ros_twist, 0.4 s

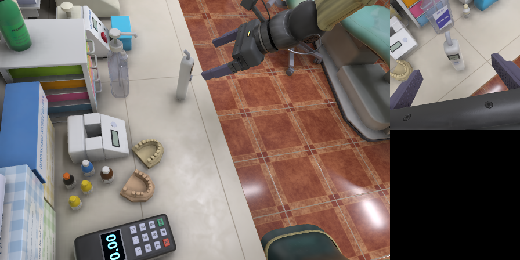R 501 444 983, 30 65 -69, 90 -43 -1, 110. Camera 17 660 1456, 50 -23 -83, -19 -97 15

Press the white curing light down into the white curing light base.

twist: {linear: {x: 0.029, y: 0.074, z: -0.054}, angular: {x: 0.00, y: 0.00, z: -0.09}}
gripper: {position: 0.110}
